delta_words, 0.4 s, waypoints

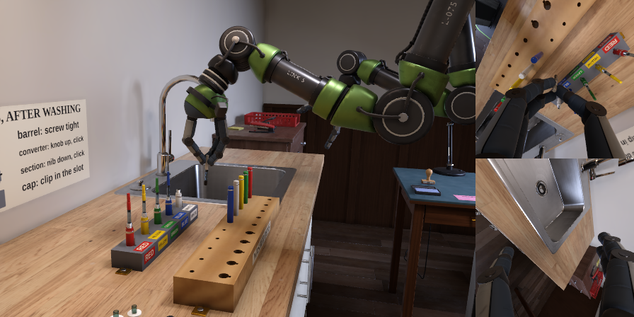R 259 164 1352, -56 70 45, -54 -72 44, 126, tips 0 -75 146, 12 74 147, -12 74 147. L -64 174 865, 0 100 7, -93 3 -37, 0, tips 0 8 145, 12 -7 147, -12 -4 146. Base. Camera 365, 0 20 98, 100 -2 0

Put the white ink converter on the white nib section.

R down 1 away 1 tipaway 0i500500500m500500500 L left 70 down 20 away 90 tipaway 5 ccw 9 open 1t500497499i500505498m500500500 B500501500
